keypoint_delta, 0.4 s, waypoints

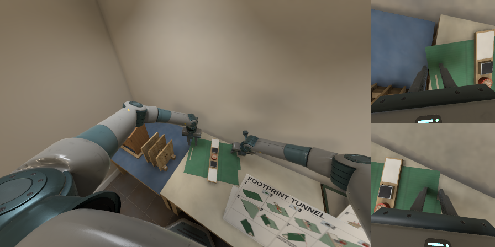R 361 794 474, 2 94 35, 97 6 -23, 39. L 53 796 553, 8 100 3, 97 -7 -23, 40. Base. Camera 811, 0 72 70, 100 0 0

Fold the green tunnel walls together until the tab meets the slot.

R486500504500500501500500499 L514500496500500500500500500 B500500500
